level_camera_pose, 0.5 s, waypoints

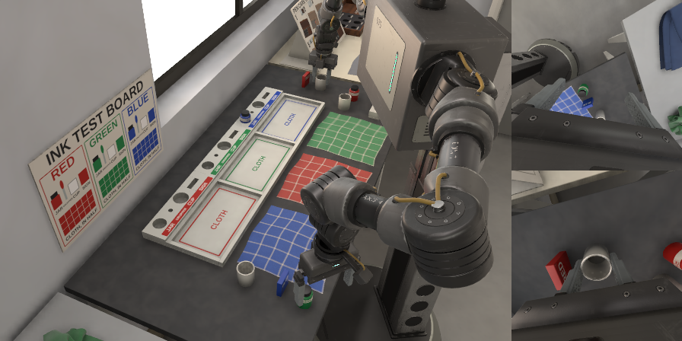R 278 1036 1805, 0 100 0, 91 0 -41, 47. L 146 853 616, 0 100 0, -91 0 -43, 110. Base. Camera 1075, 0 65 76, 100 0 0
R570759701500600500591500459047 L537713404500600500409500457110 B500500500

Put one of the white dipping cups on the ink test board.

R569749701500600500591501458043
